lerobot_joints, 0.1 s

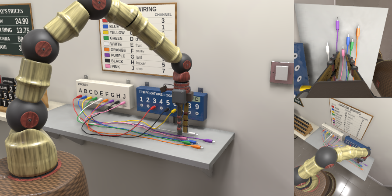R joints 34 17 27 86 0 50 52, 527 -333 48, 0 0 -100, -100 -7 0, 22. Torso joints 146. Base. Camera -637 -837 549, 83 48 -28, 49 -87 -3
{"j1.pos": 34.0, "j2.pos": 16.9, "j3.pos": 27.1, "j4.pos": 86.1, "j5.pos": 0.1, "j6.pos": 49.6, "j7.pos": 51.8, "grip.pos": 17, "t1.pos": 146.0, "forward.pos": 0.0, "left.pos": 0.0, "turn_left.pos": 0.0}

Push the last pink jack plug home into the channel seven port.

{"j1.pos": 34.0, "j2.pos": 17.0, "j3.pos": 27.2, "j4.pos": 86.2, "j5.pos": 0.1, "j6.pos": 49.4, "j7.pos": 52.0, "grip.pos": 17, "t1.pos": 146.0, "forward.pos": 0.0, "left.pos": 0.0, "turn_left.pos": 0.0}
